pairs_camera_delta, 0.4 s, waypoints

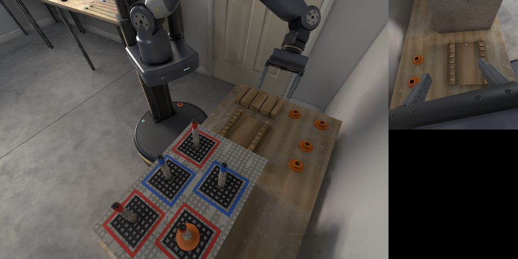R 275 -137 625, -32 92 20, -91 -37 22, 92. Base. Camera 609, -6 -61 -79

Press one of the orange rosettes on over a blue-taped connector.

position x=+117 y=-27 z=+85 rotation rx=-4.3 ry=-3.7 rz=-10.9 | base forward=+0 left=+0 turn_left=+0.0
